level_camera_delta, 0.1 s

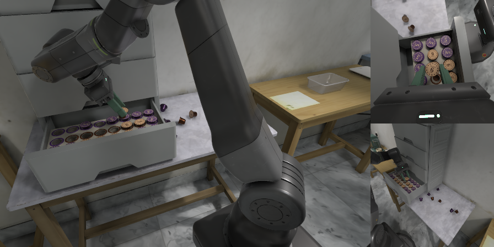R -206 349 590, 40 90 20, 31 7 -95, 36. Base. Camera 536, 0 57 82, 100 1 0

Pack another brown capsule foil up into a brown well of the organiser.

R471515490496495490498 B500500500
